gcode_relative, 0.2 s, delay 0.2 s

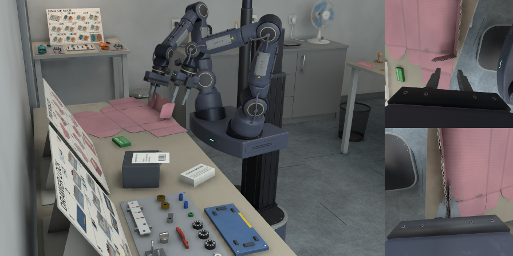R 365 -178 40, 34 7 -94, 94 0 34, 7. L 357 61 94, 33 -8 -94, -94 0 -33, 41. Base. Camera 1227 1650 659, -48 -80 -35, -86 51 1

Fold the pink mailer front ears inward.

T1 G91 G1 X0.0 Y0.0 Z0.0 A0.0 B0.0 C0.0 S0.4
T2 G91 G1 X6.3 Y-7.6 Z-16.5
